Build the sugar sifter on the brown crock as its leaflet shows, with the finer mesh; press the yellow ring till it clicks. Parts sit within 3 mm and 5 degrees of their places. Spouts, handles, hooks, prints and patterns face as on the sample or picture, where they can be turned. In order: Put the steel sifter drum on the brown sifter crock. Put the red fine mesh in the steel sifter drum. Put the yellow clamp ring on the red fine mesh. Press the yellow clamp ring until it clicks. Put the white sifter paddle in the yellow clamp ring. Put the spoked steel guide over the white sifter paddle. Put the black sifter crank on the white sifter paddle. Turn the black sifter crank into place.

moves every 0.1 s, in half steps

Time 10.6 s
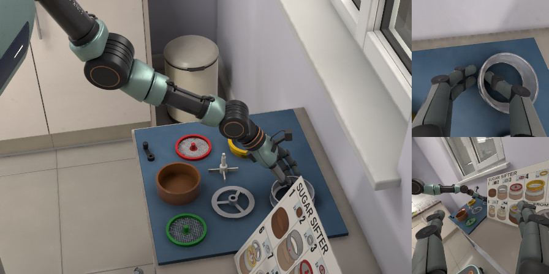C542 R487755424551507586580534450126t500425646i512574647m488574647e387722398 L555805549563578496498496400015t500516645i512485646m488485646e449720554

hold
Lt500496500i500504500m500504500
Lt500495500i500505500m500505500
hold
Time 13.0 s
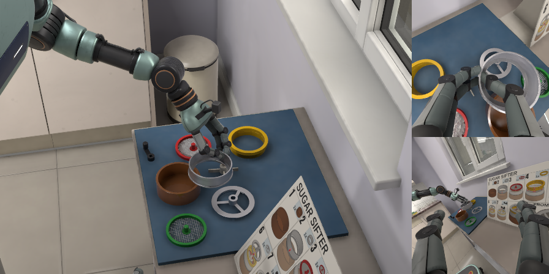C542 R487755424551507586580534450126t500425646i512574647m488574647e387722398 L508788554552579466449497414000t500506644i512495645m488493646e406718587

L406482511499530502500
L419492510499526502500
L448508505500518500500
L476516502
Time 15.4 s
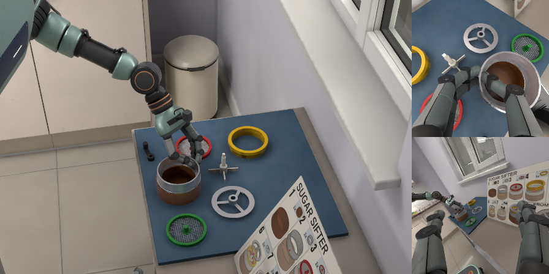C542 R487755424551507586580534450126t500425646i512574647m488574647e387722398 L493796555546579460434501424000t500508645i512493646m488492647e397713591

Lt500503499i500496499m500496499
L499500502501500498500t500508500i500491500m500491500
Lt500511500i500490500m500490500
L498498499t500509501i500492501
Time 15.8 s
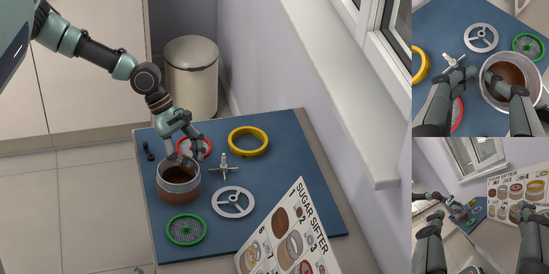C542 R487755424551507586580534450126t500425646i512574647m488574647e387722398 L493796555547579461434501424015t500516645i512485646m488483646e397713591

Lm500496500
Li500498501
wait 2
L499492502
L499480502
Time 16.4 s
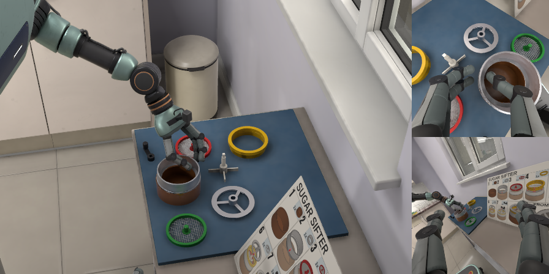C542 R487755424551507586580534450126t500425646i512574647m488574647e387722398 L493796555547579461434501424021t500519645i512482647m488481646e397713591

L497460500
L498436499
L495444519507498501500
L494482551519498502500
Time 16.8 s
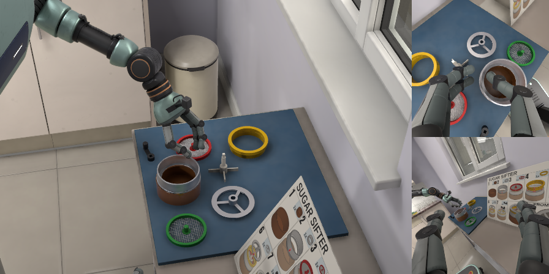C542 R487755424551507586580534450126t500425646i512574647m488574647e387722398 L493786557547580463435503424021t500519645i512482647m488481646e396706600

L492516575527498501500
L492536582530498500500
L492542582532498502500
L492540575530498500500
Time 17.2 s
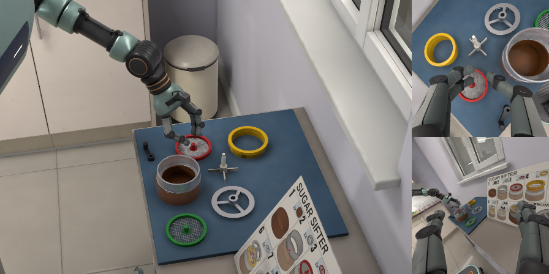C542 R487755424551507586580534450126t500425646i512574647m488574647e387722398 L492792575546587482436518426021t500519645i512482647m488481646e397703603

L493534561526498500500
L495522536516500499500
L496512522509500502500
hold
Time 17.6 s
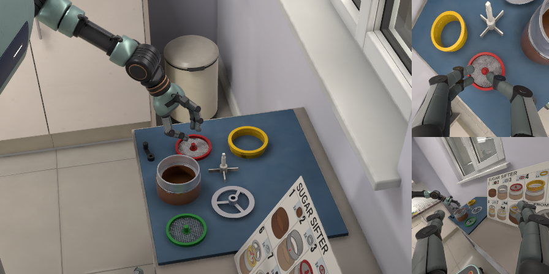C542 R487755424551507586580534450126t500425646i512574647m488574647e387722398 L491798585546589494436528428021t500519645i512482647m488481646e397705601

hold
hold
hold
hold
L504514495501500498500t500499500i500501500m500501500
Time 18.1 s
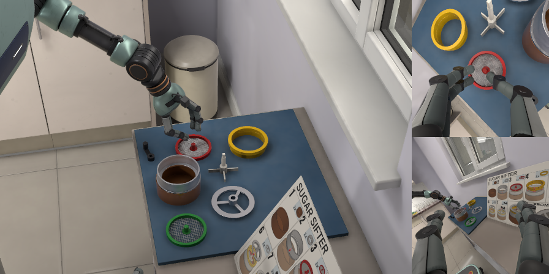C542 R487755424551507586580534450126t500425646i512574647m488574647e387722398 L491798585545589494436528429021t500519645i512482647m488481646e398705601

L507528491t500493498i500505499m500505499
L506532489t500498500i500501500m500501500
L506530492t500493498i500506499m500505499
L505522494t500501501i500500501m500501500
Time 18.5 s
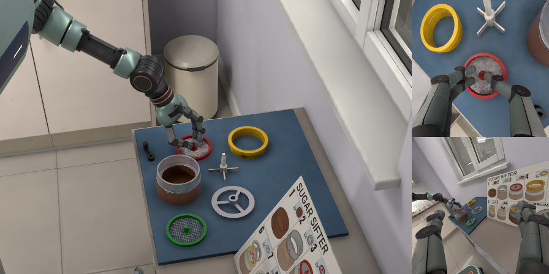C542 R487755424551507586580534450126t500425646i512574647m488574647e387722398 L493805583546589495436529429012t500514644i512485646m488484646e399711594

L502514497t500497499i500503499m500502499
L498506499t500503501i500498500m500499501
hold
hold
Lt500497500i500504500m500504500
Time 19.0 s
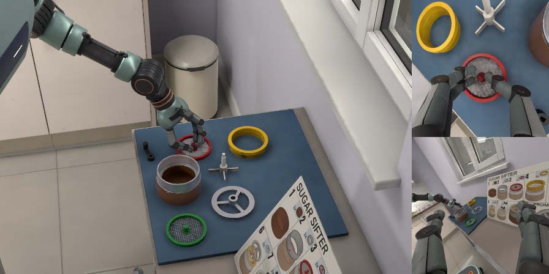C542 R487755424551507586580534450126t500425646i512574647m488574647e387722398 L493807582546589495436529429015t500516645i512484646m488484647e399713592

Lt500496500i500504500m500505500
Lm500505500
Lt500500501i500499500m500501500
Lt500495498i500504499m500504498
Lt500489495i500509497m500509496
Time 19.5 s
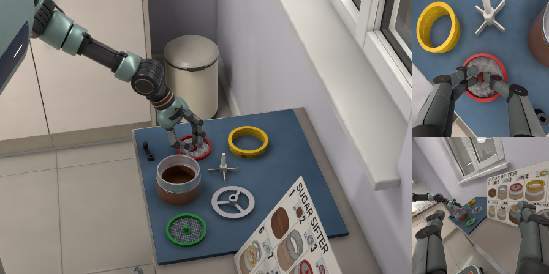C542 R487755424551507586580534450126t500425646i512574647m488574647e387722398 L493807582546589495436529429008t500513645i512488646m488488646e399713592

Lt500485493i500512496m500512495
hold
Lt500490495m500512495
Lt500491496i500502499
Lt500493497i500500501m500511496
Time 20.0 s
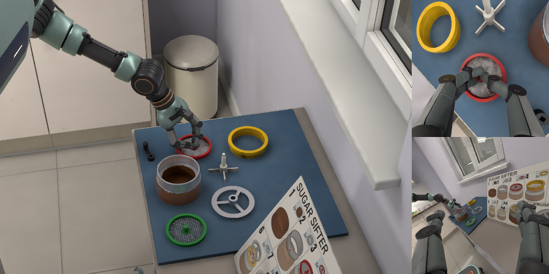C542 R487755424551507586580534450126t500425646i512574647m488574647e387722398 L493807582546589495436529429000t500509644i512498643m488489646e399713592

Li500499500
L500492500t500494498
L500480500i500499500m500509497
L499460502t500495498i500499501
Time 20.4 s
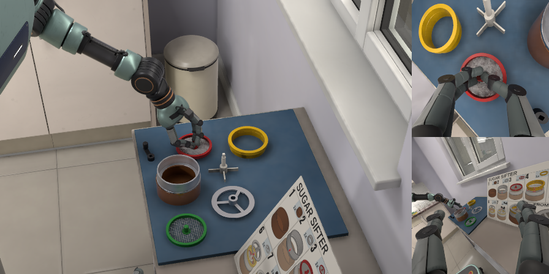C542 R487755424551507586580534450126t500425646i512574647m488574647e387722398 L493805583546589495436529429000t500509644i512497643m488489646e399712594

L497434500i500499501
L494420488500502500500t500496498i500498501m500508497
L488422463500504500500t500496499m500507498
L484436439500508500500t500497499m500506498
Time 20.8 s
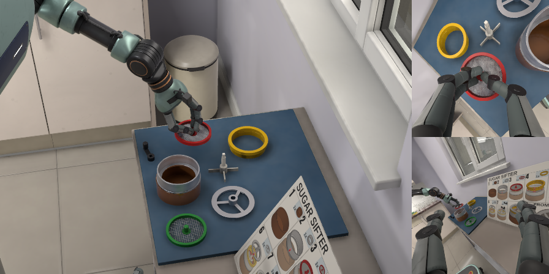C542 R487755424551507586580534450126t500425646i512574647m488574647e387722398 L492790579546589494435529430000t500509644i512495644m488489646e397703604

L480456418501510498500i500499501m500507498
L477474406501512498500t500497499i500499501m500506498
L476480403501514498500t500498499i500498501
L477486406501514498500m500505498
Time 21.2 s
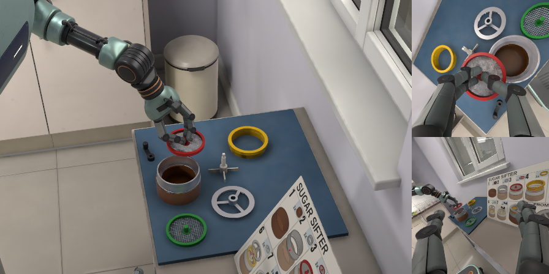C542 R487755424551507586580534450126t500425646i512574647m488574647e387722398 L488783560546588491429530436001t500510645i512494645m488489647e390709593

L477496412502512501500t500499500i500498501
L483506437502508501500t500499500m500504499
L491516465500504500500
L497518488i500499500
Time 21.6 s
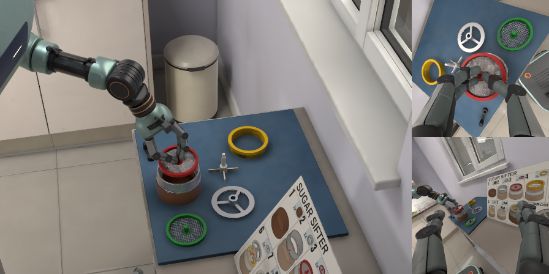C542 R487755424551507586580534450126t500425646i512574647m488574647e387722398 L484784545545589489425531441003t500511645i512493646m488490647e383717574

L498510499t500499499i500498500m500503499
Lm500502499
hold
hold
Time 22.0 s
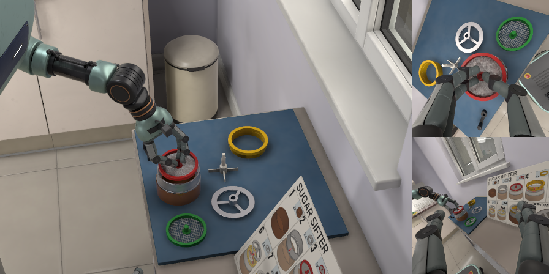C542 R487755424551507586580534450126t500425646i512574647m488574647e387722398 L484785545545589489425531441004t500512645i512491646m488490647e383718573

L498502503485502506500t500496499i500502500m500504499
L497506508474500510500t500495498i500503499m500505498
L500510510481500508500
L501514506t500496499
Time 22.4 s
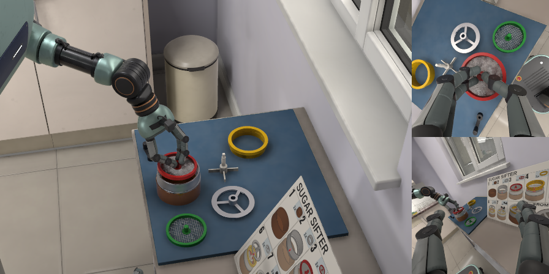C542 R487755424551507586580534450126t500425646i512574647m488574647e387722398 L484787546540589478424519438002t500510645i512493645m488490647e387715582

L502514501t500497499
L502512501i500499500m500504498
L500512500504500495500t500498499
L496512499506500492500t500499500i500499501
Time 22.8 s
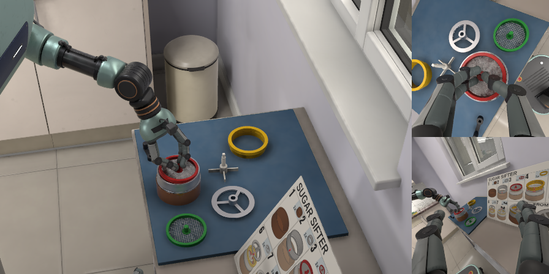C542 R487755424551507586580534450126t500425646i512574647m488574647e387722398 L485790546541589478424520439002t500510645i512493645m488490647e387716580

L494512501506500492500i500499501m500503499
L496508499505500494500t500498499m500504498
L497510500m500503499
L498514499t500498499
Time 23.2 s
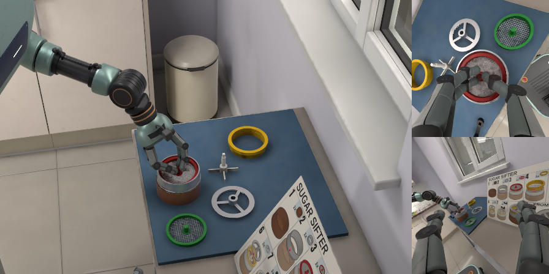C542 R487755424551507586580534450126t500425646i512574647m488574647e387722398 L484793546545587481425526439003t500511645i512492646m488490646e385717577

L500514500
L499508502
L499502502
hold
hold
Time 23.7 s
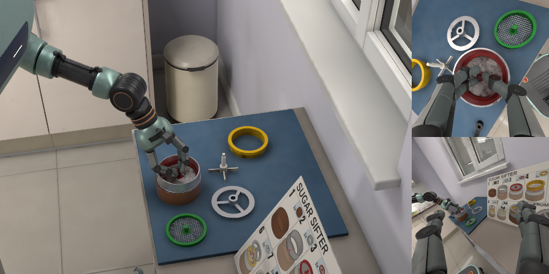C542 R487755424551507586580534450126t500425646i512574647m488574647e387722398 L484795546545587481425526439003t500511645i512492646m488490647e385718576

Lt500499500m500502500
Lt500499500m500501500
Lt500502500i500498500m500499500
Lt500503500i500497500m500497500
Lt500505500i500495500m500496500
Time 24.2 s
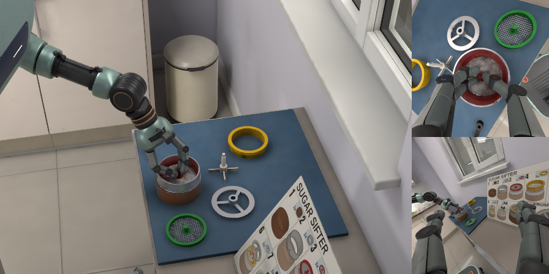C542 R487755424551507586580534450126t500425646i512574647m488574647e387722398 L484795546545587481425526439006t500512645i512491646m488489647e385718576

Lt500508500i500491500m500492500
Lt500507500i500491501
hold
hold
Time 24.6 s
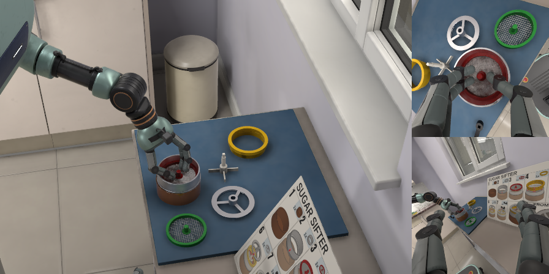C542 R487755424551507586580534450126t500425646i512574647m488574647e387722398 L484795546545587481425526439021t500520645i512482647m488481647e385718576

Li500498500
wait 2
L498492499
L498478499
L502458504500498500500
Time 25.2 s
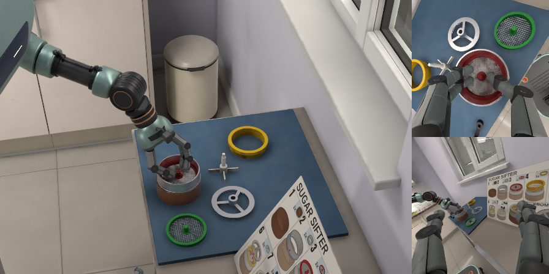C542 R487755424551507586580534450126t500425646i512574647m488574647e387722398 L484793546545587481425526439023t500521645i512480647m488481647e385717576

L509438512497496500500
L528452526491494498500
L557488547484488498500
L578512563480482497500
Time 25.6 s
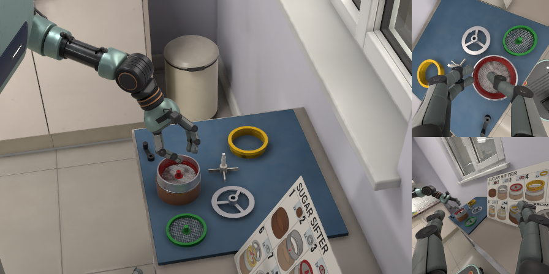C542 R487755424551507586580534450126t500425646i512574647m488574647e387722398 L491785551547586478428522434023t500521645i512480647m488481647e391713588

L585518571478480496500
L580520570480480497500
L580520570480480497500
L575522563481482495500
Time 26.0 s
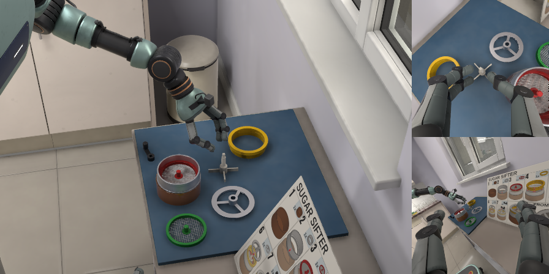C542 R487755424551507586580534450126t500425646i512574647m488574647e387722398 L510789567552581472440511421023t500521645i512480647m488481647e407712595

L569526558484482495500
L553530543487486497500
L527530524491492498500
L507522508
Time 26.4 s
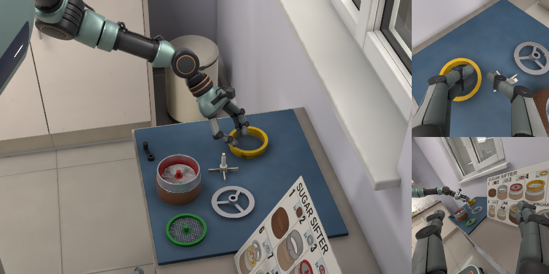C542 R487755424551507586580534450126t500425646i512574647m488574647e387722398 L522796576557576469448504415023t500521645i512480647m488481647e418715592

hold
hold
hold
hold
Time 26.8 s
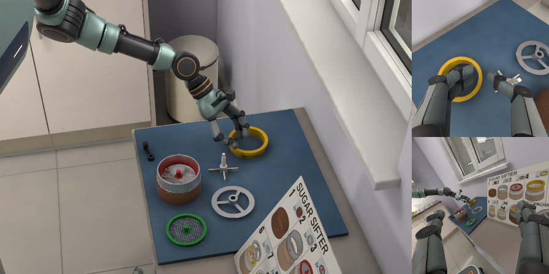C542 R487755424551507586580534450126t500425646i512574647m488574647e387722398 L522797576557576469448504414023t500521645i512480647m488481647e418715591

L500518500t500498499i500502499m500502499
L500534500t500495499i500504499m500505499
L498538499t500499500i500501500m500502500
L497534500t500496499i500503499m500503499
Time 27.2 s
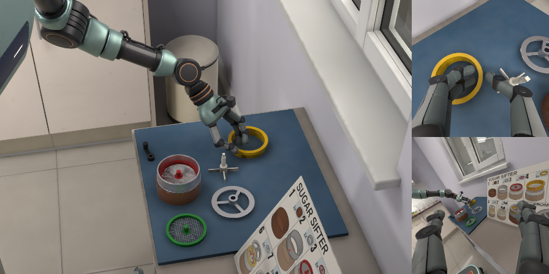C542 R487755424551507586580534450126t500425646i512574647m488574647e387722398 L522803576557576469448504414018t500518645i512482646m488484646e421717587

L497526500502500501500t500501501i500500501m500498501
L499516502m500498500
L497506500t500502501
L498500499m500499500
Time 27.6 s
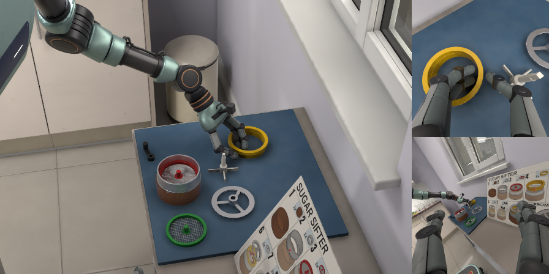C542 R487755424551507586580534450126t500425646i512574647m488574647e387722398 L522807576556577470448504415019t500518646i512482647m488482647e423718584

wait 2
Lt500495500i500505500m500504500
Li500506500m500505500
Lt500495500i500506500m500505500
Lt500495500i500506500m500505500
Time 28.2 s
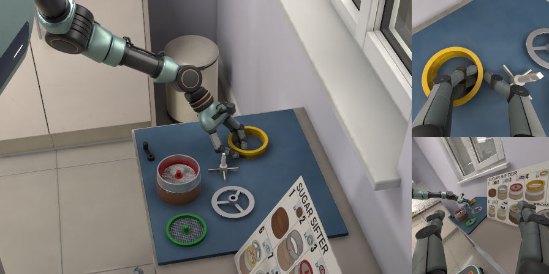C542 R487755424551507586580534450126t500425646i512574647m488574647e387722398 L522808576556577470448504414011t500514646i512487647m488486647e423718584

Lt500495500i500506500m500505500
Lt500495500i500506500m500505500
Lt500500499i500501499m500505500
Lt500494497i500506497m500504498
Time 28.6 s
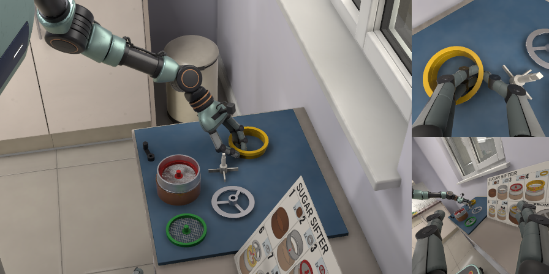C542 R487755424551507586580534450126t500425646i512574647m488574647e387722398 L522807576557577470448504414006t500512646i512490648m488489647e423718584

Lt500484492i500513494m500511495
Lt500475487i500519491m500517491
hold
Li500519491m500517492
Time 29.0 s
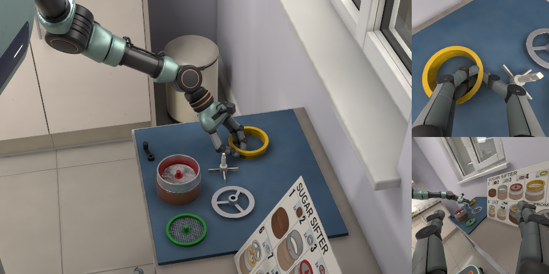C542 R487755424551507586580534450126t500425646i512574647m488574647e387722398 L522808576556577470448504414002t500510645i512491647m488490646e423718584

hold
Lt500477487i500520490m500518491
L500496500
L500486500t500476487m500519491
L499472502t500476486i500521489
L499448502m500519490
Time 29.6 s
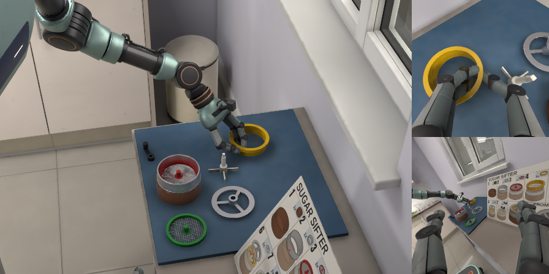C542 R487755424551507586580534450126t500425646i512574647m488574647e387722398 L522803576556577470448504414002t500510645i512491647m488490646e422718586

L494426498
L478420486500506500500
L461424472498512499500
L441446459498518499500
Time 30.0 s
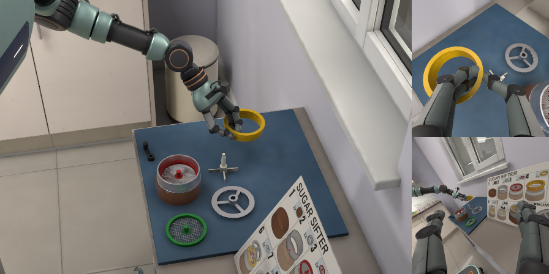C542 R487755424551507586580534450126t500425646i512574647m488574647e387722398 L516787572555577467443505418002t500510645i512491647m488490646e413711597

L425468447500524500500
L420482443500526500500
L420486443498526499500
L418488442498526499500
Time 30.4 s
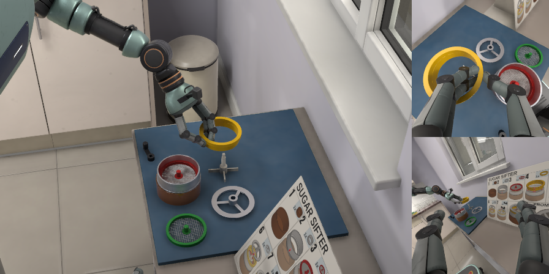C542 R487755424551507586580534450126t500425646i512574647m488574647e387722398 L499784560547577457429505430002t500510645i512491647m488490646e402705602

L418486442500526500500
L420486443500524500500
L422490444500524500500
L425498447499524502500
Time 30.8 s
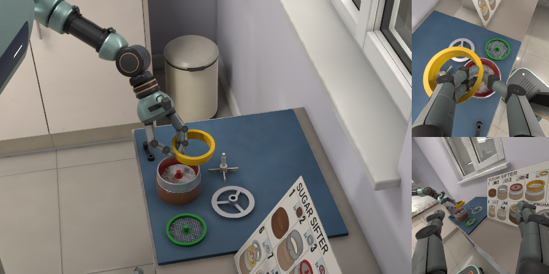C542 R487755424551507586580534450126t500425646i512574647m488574647e387722398 L481782547539577449417505444002t500510645i512491647m488490646e393702602

L437506457499520502500
L461514472500514500500
L481518488
L494512498
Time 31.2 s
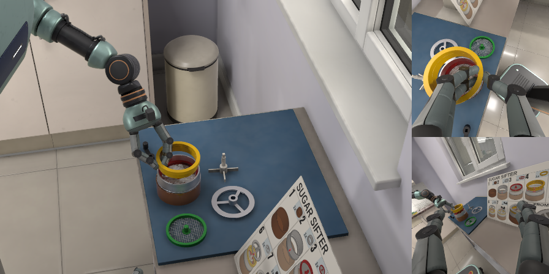C542 R487755424551507586580534450126t500425646i512574647m488574647e387722398 L474785542534577446413505451002t500510645i512491647m488490646e387704598

L498504499
hold
hold
L498498503494500505500
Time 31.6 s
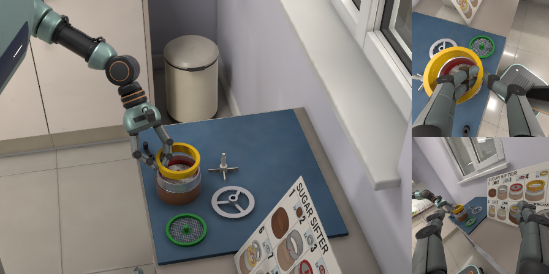C542 R487755424551507586580534450126t500425646i512574647m488574647e387722398 L474785542534577446413504451002t500510645i512491647m488490646e387705597

L498498506488500509500
L499504504491500505500
L499512502
L497514500
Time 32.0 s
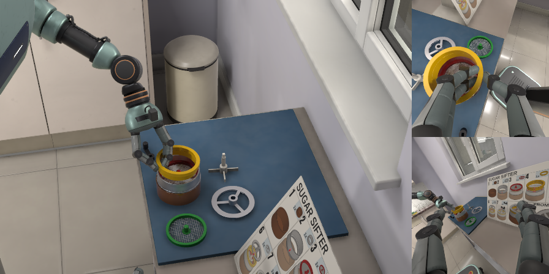C542 R487755424551507586580534450126t500425646i512574647m488574647e387722398 L474787542531575441413498451002t500510645i512491647m488490646e389705598

L498510499
L502510501
L505510504501500498500
L502514501502500494500
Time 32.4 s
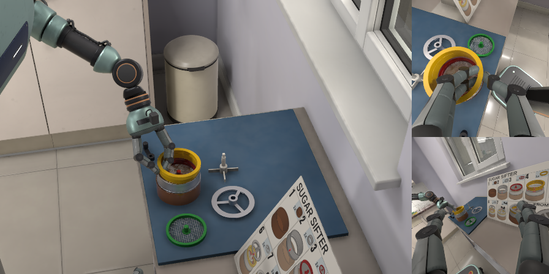C542 R487755424551507586580534450126t500425646i512574647m488574647e387722398 L474790542532575442413499451002t500510645i512491647m488491646e389707596

L496516499505500491500
L493516499506500489500
L496512499505500491500
L496506499504500495500
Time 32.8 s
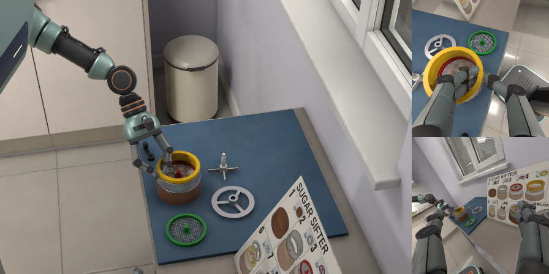C542 R487755424551507586580534450126t500425646i512574647m488574647e387722398 L474793542537574444413506451002t500510645i512491647m488490646e386709592

hold
L500498500
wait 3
Lt500487494i500511495m500510495
Lt500501500i500501500m500501500
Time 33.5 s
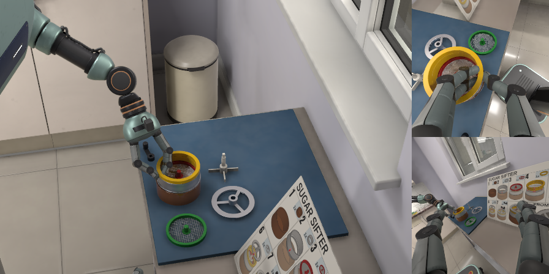C542 R487755424551507586580534450126t500425646i512574647m488574647e387722398 L474793542537575445413507451002t500510645i512491647m488490646e386709592

Lt500502500i500499500m500499500
Lt500503500i500498500m500498500
Lt500503500i500496500m500496500
Lt500507500i500491500m500492500
